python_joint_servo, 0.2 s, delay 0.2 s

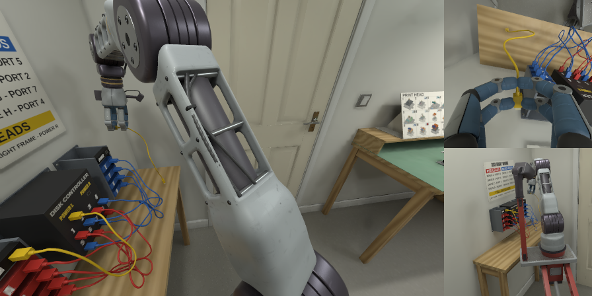R joints -3 33 64 9 79 -160, 936 73 1173, 5 16 -99, -95 32 0, 0, tips 19 -7 130, 18 6 132, -18 12 130, -18 -14 131. Torso joints 419. Base. Camera 277 132 1414, 65 -56 -51, -65 -76 0
arm.servo_j([-0.052, 0.584, 1.115, 0.156, 1.383, -2.784])
arm.gripper.move(0.000)
arm.move_thumb(0.019, -0.007, 0.130)
arm.move_index(0.018, 0.006, 0.132)
arm.move_middle(-0.018, 0.012, 0.130)
arm.move_ring(-0.018, -0.014, 0.131)
torso.move(0.419)
base.move(0.000, 0.000, 0.000)

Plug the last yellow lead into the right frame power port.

arm.servo_j([-0.088, 0.443, 1.439, 0.093, 1.218, -2.594])
arm.move_thumb(0.019, 0.010, 0.117)
arm.move_index(0.018, -0.021, 0.108)
arm.move_middle(-0.018, -0.014, 0.111)
arm.move_ring(-0.018, 0.014, 0.110)
